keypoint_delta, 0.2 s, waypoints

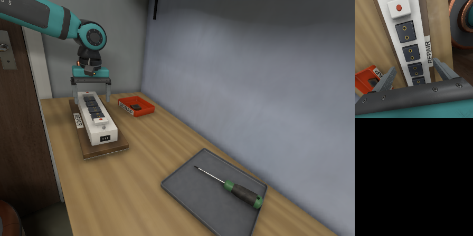R -277 277 577, 0 100 0, -82 0 -58, 96. Camera 389, 9 45 89, 98 -19 0

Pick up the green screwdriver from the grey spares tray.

R500500500500500500500500500
